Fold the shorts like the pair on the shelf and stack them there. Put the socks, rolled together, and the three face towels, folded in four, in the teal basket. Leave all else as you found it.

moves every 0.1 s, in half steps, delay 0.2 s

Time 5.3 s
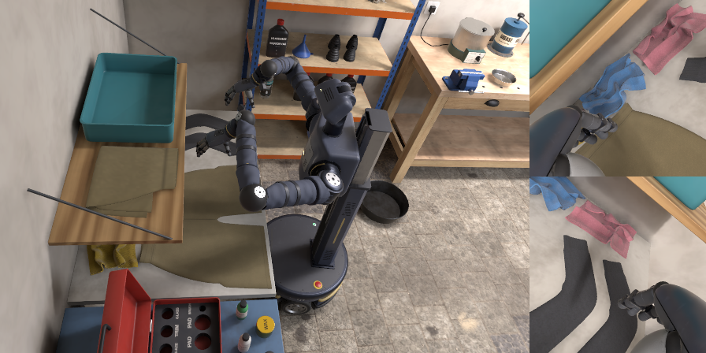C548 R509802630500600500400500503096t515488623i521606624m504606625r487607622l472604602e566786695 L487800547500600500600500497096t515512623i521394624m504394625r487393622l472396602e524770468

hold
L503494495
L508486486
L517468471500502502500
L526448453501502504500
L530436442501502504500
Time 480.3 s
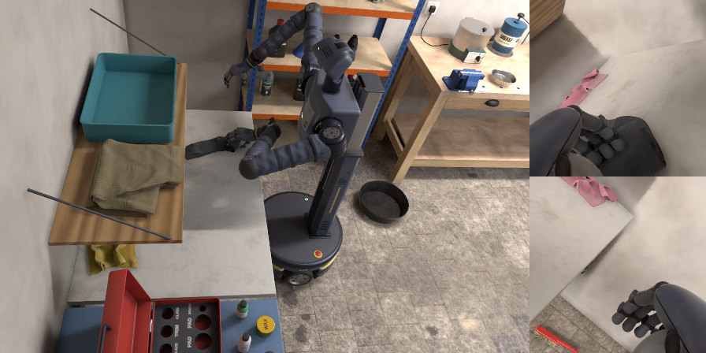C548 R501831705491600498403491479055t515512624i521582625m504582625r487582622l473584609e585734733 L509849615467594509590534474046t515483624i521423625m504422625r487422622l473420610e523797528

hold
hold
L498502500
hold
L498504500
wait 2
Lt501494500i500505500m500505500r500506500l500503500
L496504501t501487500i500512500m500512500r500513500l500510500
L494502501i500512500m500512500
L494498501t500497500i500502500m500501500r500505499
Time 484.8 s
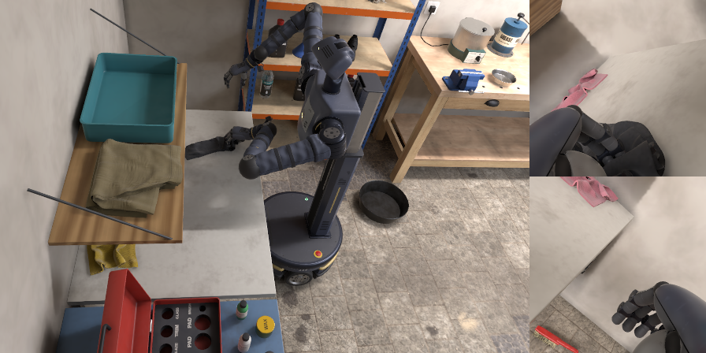C548 R501831705491600498403491479055t515512624i521582625m504582625r487582622l473584609e585734733 L504848616470595508591531474005t516461623i521441625m504441625r487445622l472444610e523796528

L494468501497492482500l501501500
L492472501497488482500
L488474502496486480500
L484476503498486480500
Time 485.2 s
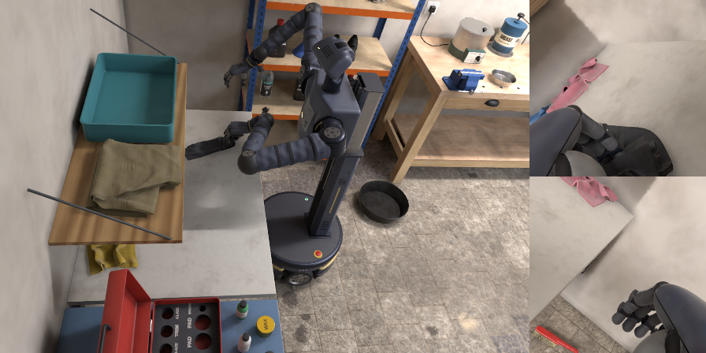C548 R501831705491600498403491479055t515512624i521582625m504582625r487582622l473584609e585734734 L504841616481598504596519480005t516461623i521441625m504441625r488446622l472445610e521791530

L484478501498484480500
L482480501498482480500
L480482502498480480500m501506498
L478486502498480480500
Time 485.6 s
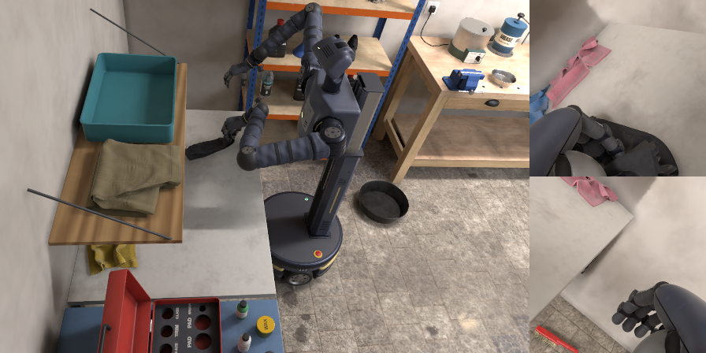C548 R501831705491600498403491479055t515512624i521582625m504582625r487582622l473584609e585734734 L501837617496600501600504491005t515461623i521441625m504442625r488446622l473445610e520789533

L478490500498482480500t502480492
L477496498498482480500e497494515
L477502498500482480500e498498511
L477504496503482481500e499502508
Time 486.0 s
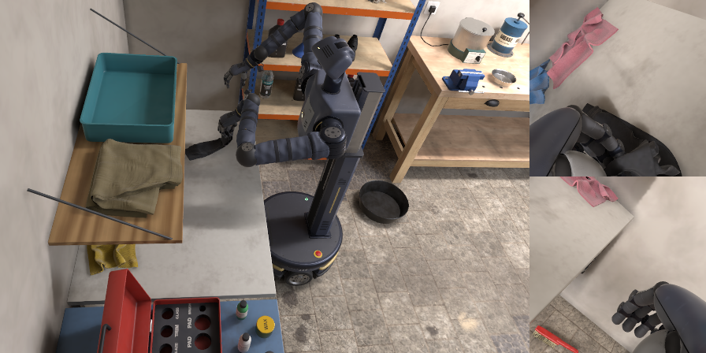C548 R501831705491600498403491479055t515512624i521582625m504582625r487582622l473584609e585734734 L497834617511599500599489505005t515461623i521441625m504442625r488446622l473445610e519788537

L477506494503482481500
L476508492505482481500
L476510492505482481500
L478510490505482481500
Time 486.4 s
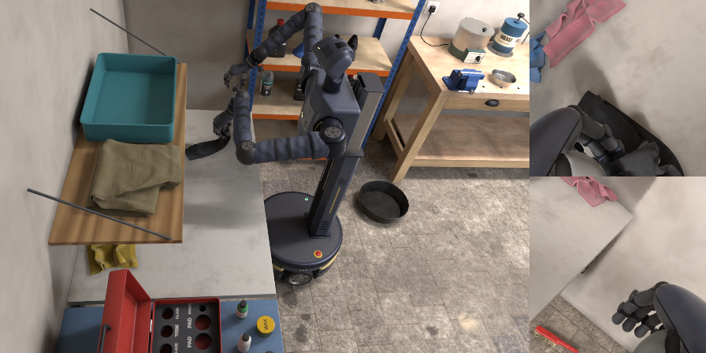C548 R501831705491600498403491479055t515512624i521582625m504582625r487582622l473584609e585734734 L492835616526597504595474518005t515462624i521442625m504442625r488446622l473445610e519789539

L480512491505482481500
L480516491507482481500
L480522491507484481500
L482528489507484481500
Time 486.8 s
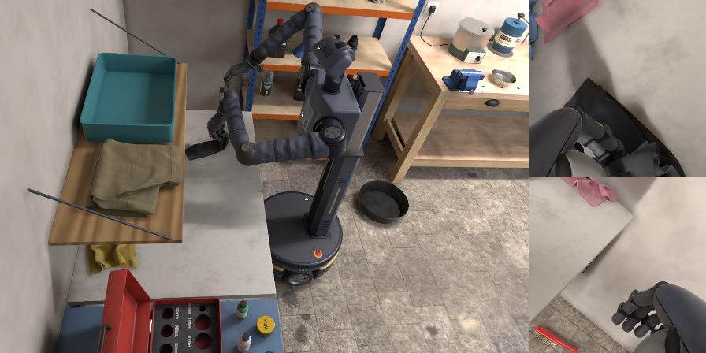C548 R501831705491600498403491479055t515512624i521582625m504582625r487582622l473584609e585734734 L488837615538592513587460529004t514461624i521442625m504442625r488446622l473445610e520792540

L484530491507482482500
L488524492506486487500
L493516495505492493500
hold
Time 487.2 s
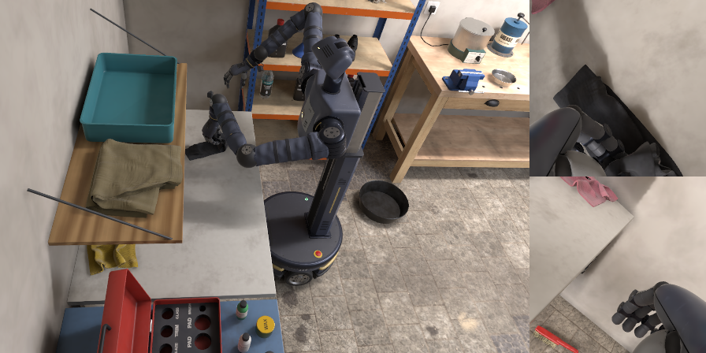C548 R501831705491600498403491479055t515512624i521582625m504582625r487582622l473584609e585734734 L485843613548584523576446537004t514461624i521442625m504442625r488446622l473445610e520796541

L500502498
hold
L500500500500500498500
hold
